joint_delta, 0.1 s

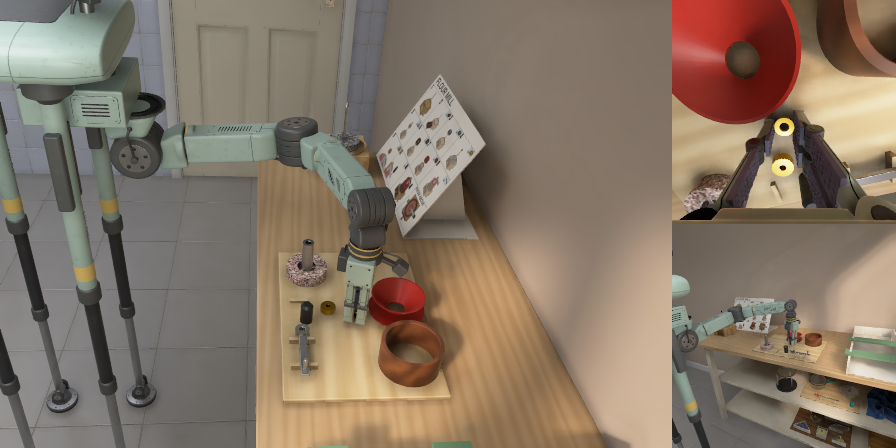R joints 1 97 84 77 85 97 -60, 691 -381 883, 0 0 -100, -31 -95 0, 23. Torso joints 615. Base. Camera 487 -1272 1710, 13 81 -57, 99 -10 8

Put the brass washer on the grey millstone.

R489522483502482520504478 B500500500
